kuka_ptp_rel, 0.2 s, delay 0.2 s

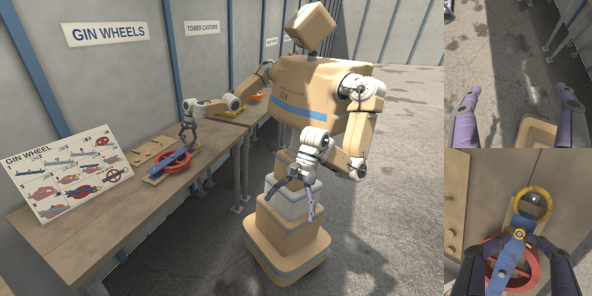R joints 54 3 -9 46 74 -92 153, 538 -366 80, 16 -11 -98, -72 66 -19, 23, tips 0 -19 145, 0 20 146. L joints 19 17 -6 119 17 -107 100, 463 375 163, 51 19 -84, 34 -94 0, 126, tips 0 75 146, 0 -74 147. Torso joints 588. Base. Camera 867 703 678, -40 -76 -51, -87 48 -4

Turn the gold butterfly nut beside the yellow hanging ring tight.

R: PTP_REL {A1 -0.08, A2 0.18, A3 -0.36, A4 0.17, A5 -0.95, A6 -0.33, A7 -1.39}
R: GRIP(6.7)
R: SET_thumb({thumb_x 0.0, thumb_y -1.1, thumb_z -0.3})
R: SET_index({index_x 0.0, index_y 1.5, index_z 0.4})
